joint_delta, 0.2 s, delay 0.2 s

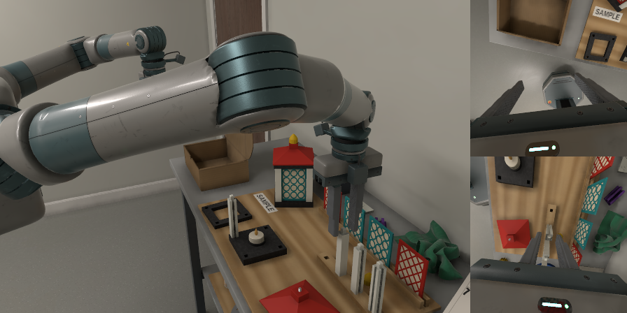R joints -53 123 35 90 -69 68 -49, 599 -508 147, -1 0 -100, 93 -36 -1, 36. L joints 96 33 -82 112 -81 99 -100, 538 121 238, 0 0 -100, 0 -100 0, 128. Torso joints 703. Base. Camera -9 -923 633, 57 72 -40, 77 -64 -5

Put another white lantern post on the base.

R472512471499497441501500
